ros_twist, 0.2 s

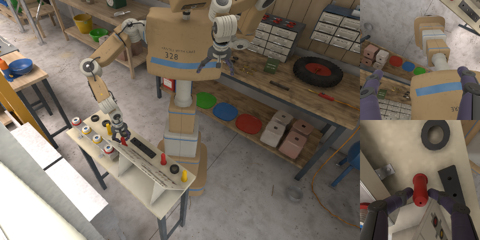R 340 -337 918, 0 0 -100, -50 87 0, 23, tips 0 -20 146, 0 20 147. L 290 154 1422, -27 1 -96, 0 -100 -1, 126, tips 0 75 146, 0 -74 147. Base. Camera 1095 70 1962, -68 -5 -73, -10 99 2

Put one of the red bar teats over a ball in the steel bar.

right_twist: {linear: {x: -0.001, y: 0.004, z: 0.006}, angular: {x: 0.00, y: 0.00, z: 0.00}}
right_gripper: {position: 0.007}
right_thumb: {thumb_x: 0.000, thumb_y: -0.005, thumb_z: -0.004}
right_index: {index_x: 0.000, index_y: 0.002, index_z: -0.004}
left_twist: {linear: {x: 0.000, y: 0.000, z: 0.000}, angular: {x: 0.00, y: 0.00, z: 0.00}}
left_gripper: {position: 0.126}
left_thumb: {thumb_x: 0.000, thumb_y: 0.000, thumb_z: 0.000}
left_index: {index_x: 0.000, index_y: 0.000, index_z: 0.000}
cmd_vel: {linear: {x: 0.000, y: 0.000}, angular: {z: 0.00}}
